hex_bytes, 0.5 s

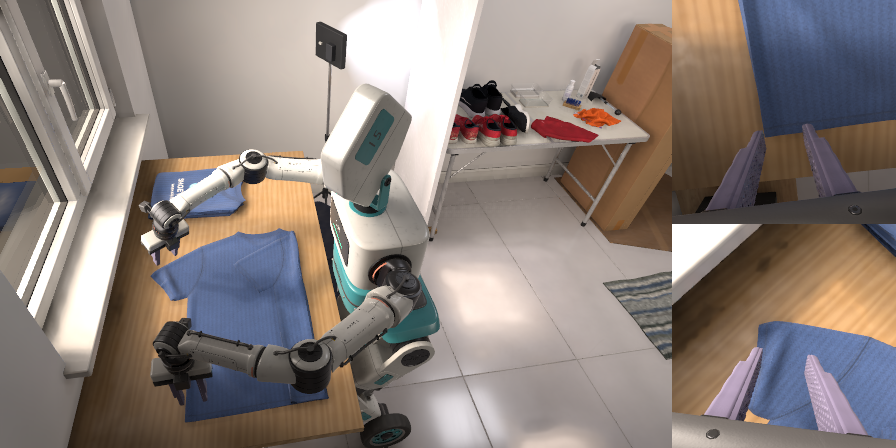R -490 1070 976, -27 93 26, 70 0 71, 50. L -307 1103 532, 0 100 0, 98 0 21, 44. Base. Camera 1951, 3 68 73, 100 -5 0

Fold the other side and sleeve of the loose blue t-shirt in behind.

813794A8F7EC7F681DA1C7C47CC975800800800A82800800800
